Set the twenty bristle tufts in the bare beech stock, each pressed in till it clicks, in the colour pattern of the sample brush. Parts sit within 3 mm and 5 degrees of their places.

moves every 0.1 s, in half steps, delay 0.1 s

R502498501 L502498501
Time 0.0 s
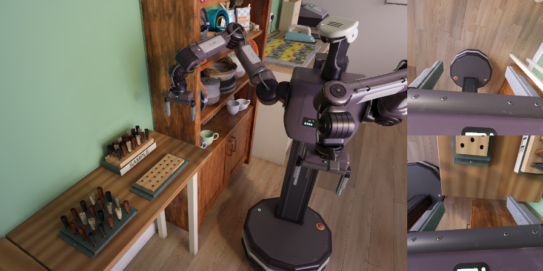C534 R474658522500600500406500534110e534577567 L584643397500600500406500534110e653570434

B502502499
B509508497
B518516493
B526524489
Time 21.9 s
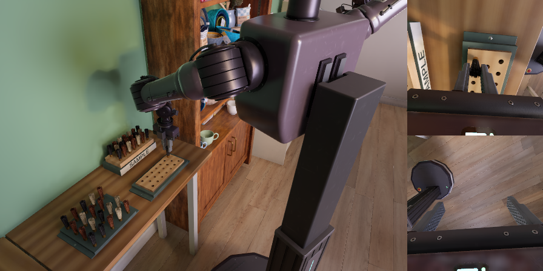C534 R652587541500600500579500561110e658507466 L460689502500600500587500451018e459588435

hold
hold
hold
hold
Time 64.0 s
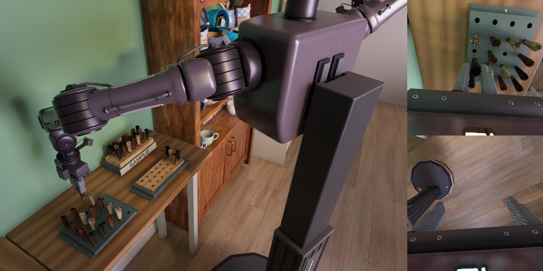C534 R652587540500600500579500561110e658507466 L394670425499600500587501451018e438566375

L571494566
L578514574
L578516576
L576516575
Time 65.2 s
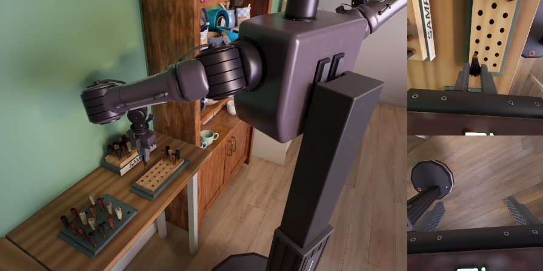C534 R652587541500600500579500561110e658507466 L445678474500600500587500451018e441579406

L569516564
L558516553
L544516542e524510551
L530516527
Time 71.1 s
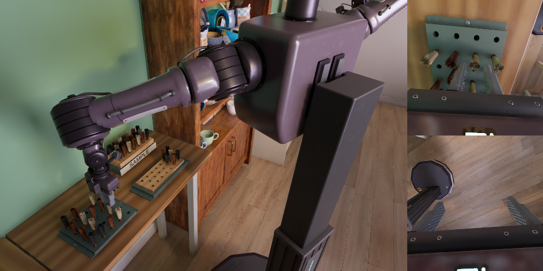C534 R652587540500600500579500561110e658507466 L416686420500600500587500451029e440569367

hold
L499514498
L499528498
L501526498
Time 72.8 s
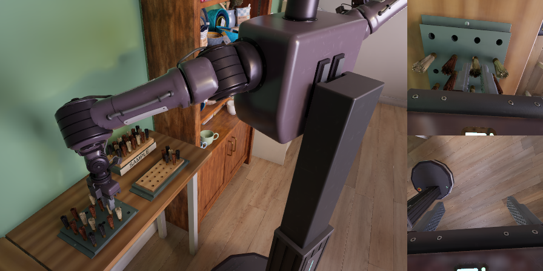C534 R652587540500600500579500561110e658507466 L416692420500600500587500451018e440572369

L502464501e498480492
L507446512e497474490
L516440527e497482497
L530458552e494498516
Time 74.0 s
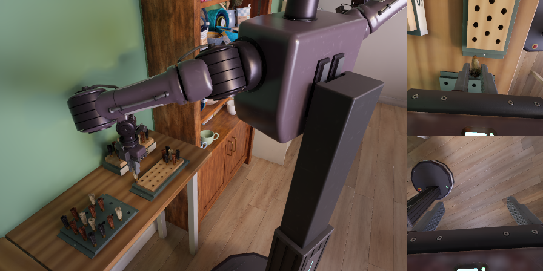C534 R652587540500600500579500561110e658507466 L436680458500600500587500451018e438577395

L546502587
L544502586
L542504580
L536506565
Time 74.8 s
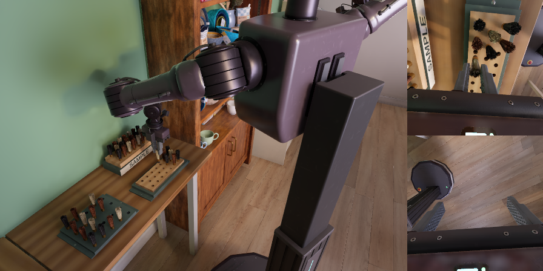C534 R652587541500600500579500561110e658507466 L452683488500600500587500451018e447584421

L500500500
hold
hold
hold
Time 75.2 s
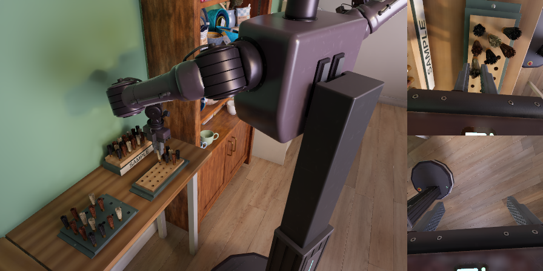C534 R652587540500600500579500561110e658507466 L452683489500600500587500451018e448584421

hold
L499500496
L498500494
hold
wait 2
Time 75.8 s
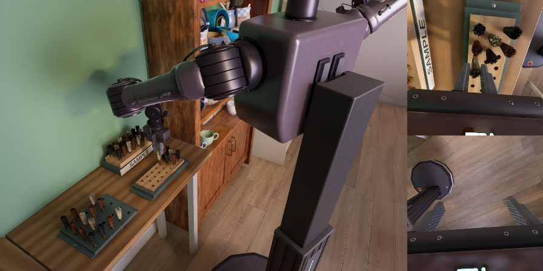C534 R652587540500600500579500561110e658507466 L452683489500600500587500451018e447584421

L501504498
L502512499
L501516498
L501514498
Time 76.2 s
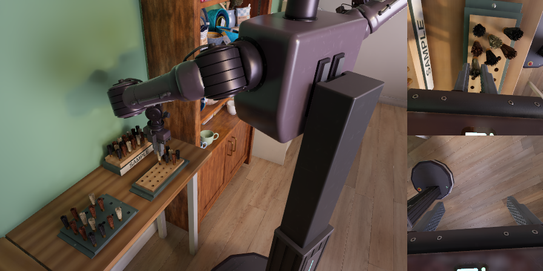C534 R652587541500600500579500561110e658507466 L452686489500600500587500451018e448585422

L501514498
L499518498
L499520496
L499522496
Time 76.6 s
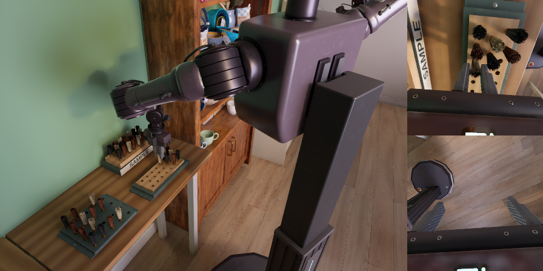C534 R652587540500600500579500561110e658507466 L452689489500600500587500451018e450586422

L499522496
hold
hold
hold
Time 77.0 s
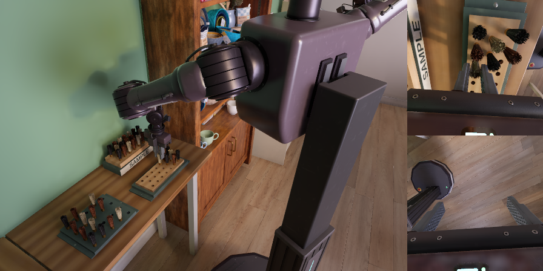C534 R652587540500600500579500561110e658507467 L452690489500600500587500451018e450586423

L499508496
L499500496500500500510e499494504
L499498496500500500505
hold
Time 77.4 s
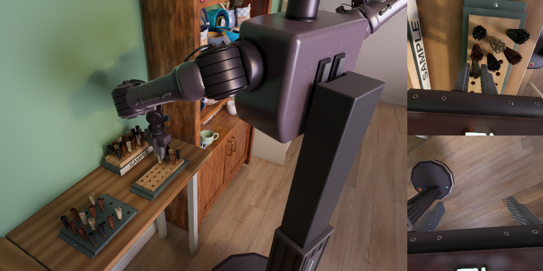C534 R652587541500600500579500561110e658507466 L452690489500600500587500451018e450586423

hold
L503494495
L503480495
L499460496
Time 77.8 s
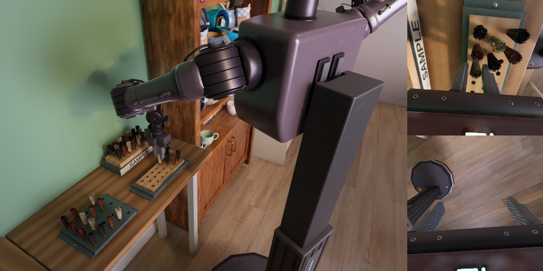C534 R652587540500600500579500561110e658507466 L452688489500600500587500451023e449585422

L497438490
L492428479500498500506
L482450447
L471480417
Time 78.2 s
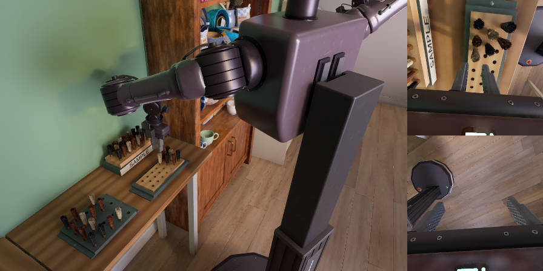C534 R652587541500600500579500561110e658507466 L450675484499600500587501451023e443580414

L467502399
L466510395
L466512395
L467512399e491480420
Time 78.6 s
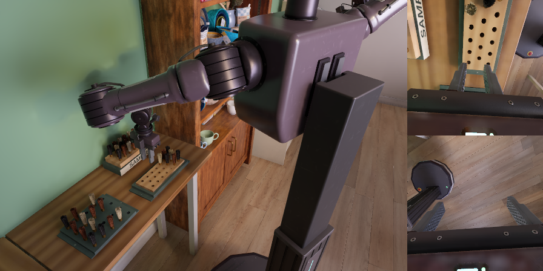C534 R652587540500600500579500561110e658507466 L442677461499600500587501451029e438577394

L467514401e496478422
L465514400e502478421
L466514397e506476424
L467512399
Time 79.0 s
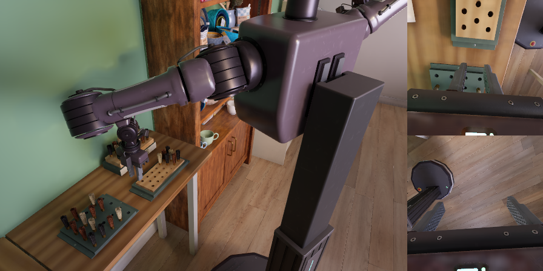C534 R652587540500600500579500561110e658507466 L435680439500600500587500451029e439572376

L465514402
L469516407
L473516424
L480514439
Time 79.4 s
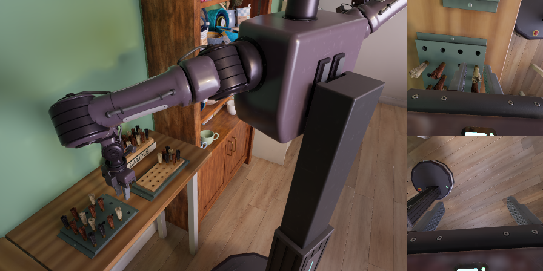C534 R652587540500600500579500561110e658507466 L428683420500600500587500451029e441567363

L487514460
L492514477
L497508488
L501502496
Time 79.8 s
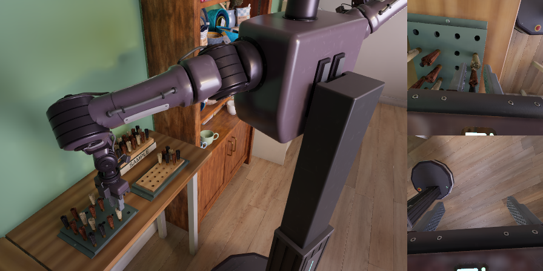C534 R652587540500600500579500561110e658507467 L425686414500600500587500451029e442566361

hold
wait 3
L502500501
hold
hold
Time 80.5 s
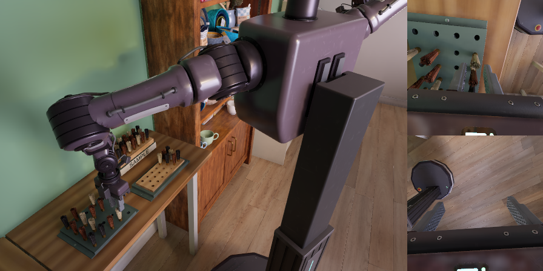C534 R652587540500600500579500561110e658507466 L426686414500600500587500451029e442566361

hold
L501512496
L499526496
L499526496
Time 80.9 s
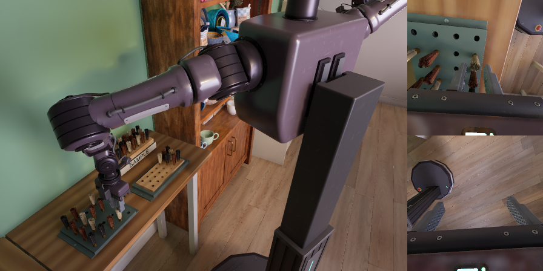C534 R652587540500600500579500561110e658507466 L426689414500600500587500451029e442568362

L499518498
L501510498
L502504499
hold
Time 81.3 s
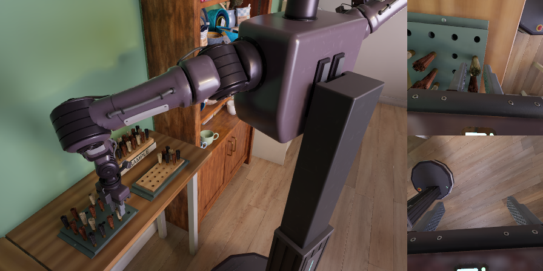C534 R652587540500600500579500561110e658507466 L426692414500600500587500451029e442569363

hold
L499500498500500500471
hold
hold
L502498499
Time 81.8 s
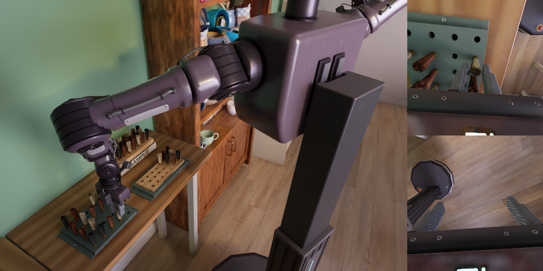C534 R652587540500600500579500561110e658507466 L426692414500600500587500451019e442569364

hold
hold
L499496498
L501482498
L502464501
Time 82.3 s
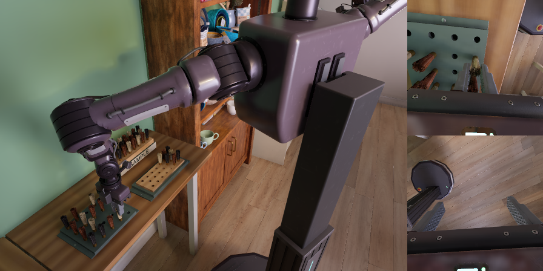C534 R652587540500600500579500561110e658507466 L426691414500600500587500451018e442568363

L509446510
L517440524
L530458552
L545484575
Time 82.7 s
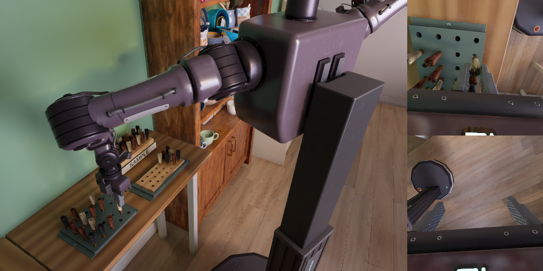C534 R652587540500600500579500561110e658507466 L428680418499600500587501451018e442566362

L550496586e481524561
L551500588e483528569
L548502586e488532572
L549502584
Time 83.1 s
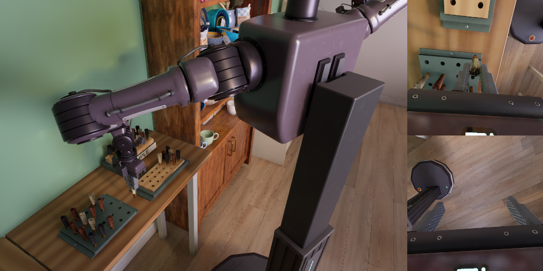C534 R652587541500600500579500561110e658507466 L439679438500600500587500451018e439572376

L549500584
L551500584
L549502584
L548502586
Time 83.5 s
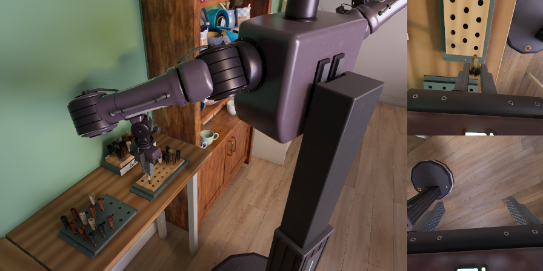C534 R652587540500600500579500561110e658507466 L450680457500600500587500451018e439579393

L547504583
L545504577
L538506564e521512571
L530506550
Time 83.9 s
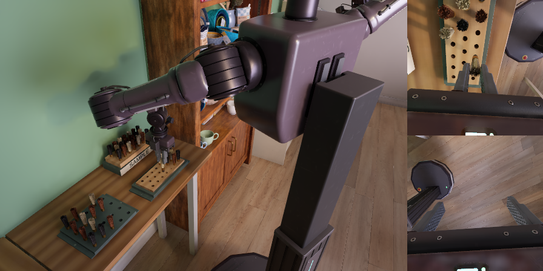C534 R652587541500600500579500561110e658507466 L460681475500600500587500451018e443583411

L518508530
L510512514
L503508503
hold
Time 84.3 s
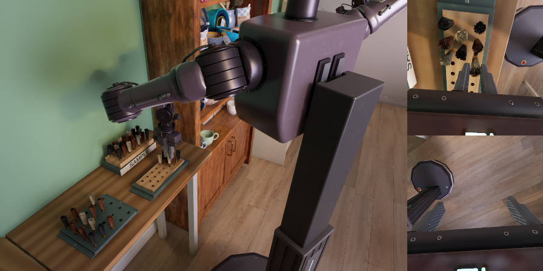C534 R652587540500600500579500561110e658507466 L464683482500600500587500451018e446585416

hold
hold
hold
hold
hold
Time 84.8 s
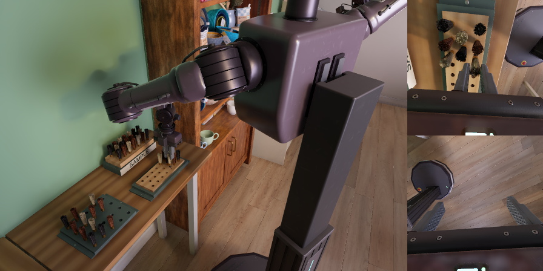C534 R652587540500600500579500561110e658507466 L464683482500600500587500451018e446585416

L499500496
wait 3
L501504496
L501512496
L501514498
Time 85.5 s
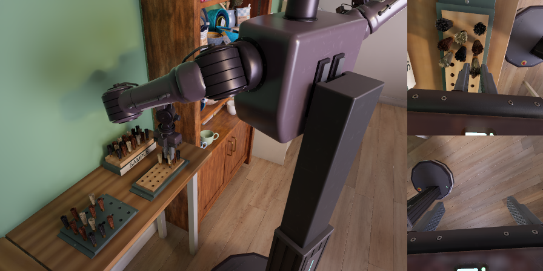C534 R652587540500600500579500561110e658507466 L464685481500600500587500451018e446586416

L499514498
L499516498
L499518498
L501520498
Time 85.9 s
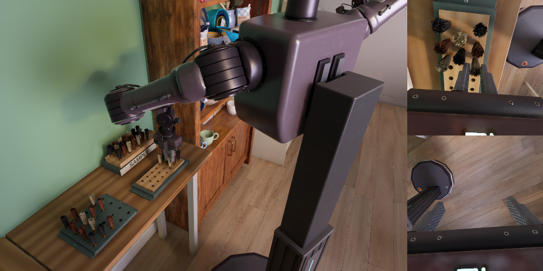C534 R652587540500600500579500561110e658507466 L464689481500600500587500451018e447587416

L499522496
L499522496
hold
hold
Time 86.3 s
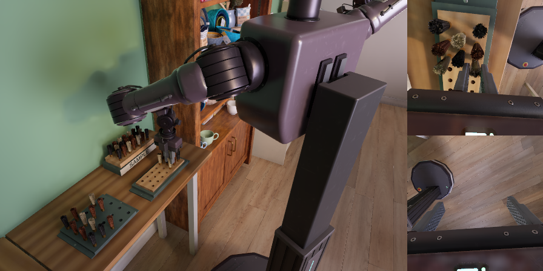C534 R652587540500600500579500561110e658507466 L464690481500600501587501451018e448588417

hold
L499508496
L499500496500500500510
L499498496500500500505
